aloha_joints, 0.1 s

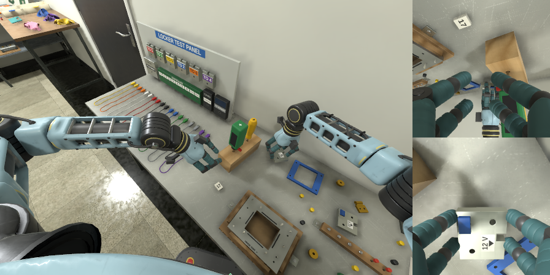R joints 71 26 -83 62 76 -80 104, 578 -178 46, 1 0 -100, 37 -93 0, 50, tips 19 -32 131, 19 34 131, -19 34 131, -19 -32 131. L joints 71 64 -86 133 -112 46 100, 409 70 159, 29 -57 -77, 89 46 0, 21, tips 19 18 131, 19 -19 131, -19 -18 131, -19 18 131. Torso joints 769. Base. Camera 129 20 613, 61 16 -78, 25 -97 0
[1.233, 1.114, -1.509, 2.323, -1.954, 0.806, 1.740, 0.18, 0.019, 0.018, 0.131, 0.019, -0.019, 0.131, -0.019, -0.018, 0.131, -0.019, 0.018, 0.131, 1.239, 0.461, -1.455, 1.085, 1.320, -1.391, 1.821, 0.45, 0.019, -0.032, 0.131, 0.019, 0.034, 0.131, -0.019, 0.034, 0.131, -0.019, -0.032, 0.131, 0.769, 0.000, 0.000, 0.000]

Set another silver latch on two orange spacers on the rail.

[1.233, 1.114, -1.509, 2.325, -1.957, 0.807, 1.743, 0.19, 0.019, 0.018, 0.131, 0.019, -0.019, 0.131, -0.019, -0.018, 0.131, -0.019, 0.018, 0.131, 1.320, 0.654, -1.415, 1.431, 1.374, -1.535, 1.957, 0.31, 0.019, -0.012, 0.126, 0.019, 0.004, 0.122, -0.019, 0.004, 0.122, -0.019, -0.003, 0.122, 0.769, 0.000, 0.000, 0.000]
